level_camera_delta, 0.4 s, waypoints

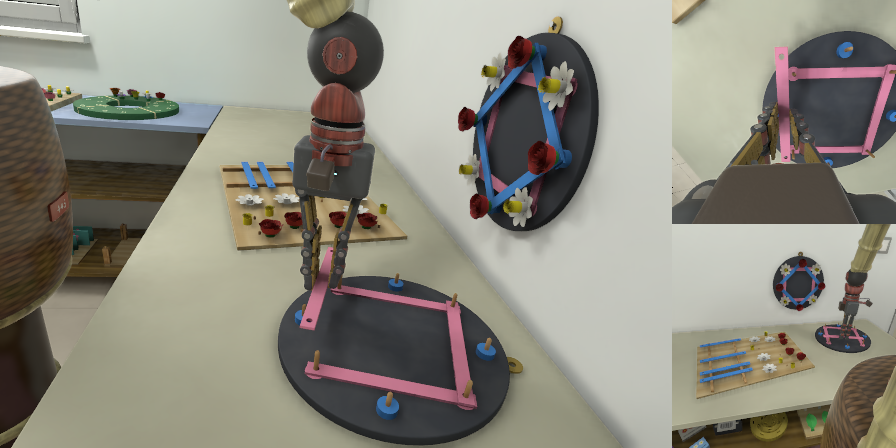R 12 301 486, 0 100 1, 99 0 -15, 17. Base. Camera 1161, 4 42 90, 100 -10 0

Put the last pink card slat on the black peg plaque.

R515508471499502499495 B500500500
